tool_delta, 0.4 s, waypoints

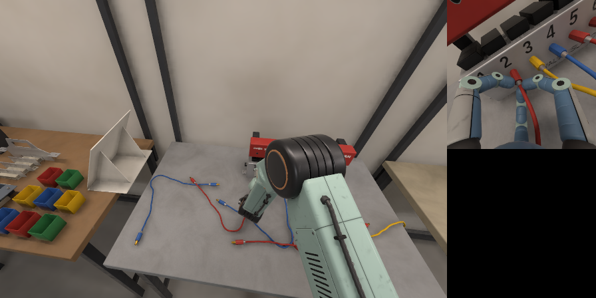R 186 652 546, 36 37 85, 42 75 -51, 10, tips 0 -21 133, 9 4 134, -7 3 134. Base. Camera 1565, 0 66 75, 100 0 0

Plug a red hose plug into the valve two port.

R500499501500500500490t500519490i478488479m521488479 B500500500
